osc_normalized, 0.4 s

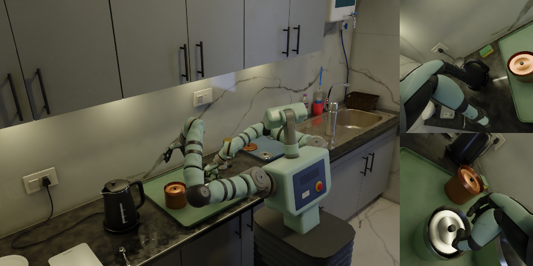R 433 183 109, 3 4 -100, 59 80 5, 17, tips 14 19 91, 14 60 91, 5 36 62. L 346 430 349, 0 0 -100, -87 -50 0, 81, tips 13 10 103, 18 -89 104, 3 -90 105. Base. Camera -806 1177 1060, 73 -56 -39, -62 -78 -5

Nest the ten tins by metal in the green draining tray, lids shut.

[0.010, -0.053, -0.002, 0.000, 0.000, 0.000, 0.59, 0.000, 0.000, 0.000, 0.000, 0.000, 0.000, 0.000, 0.000, 0.000, 0.000, 0.000, 0.000, 0.000, 0.000, 0.000, -1.00, 0.000, 0.000, 0.000, 0.000, 0.000, 0.000, 0.000, 0.000, 0.000, 0.000, 0.000, 0.000]
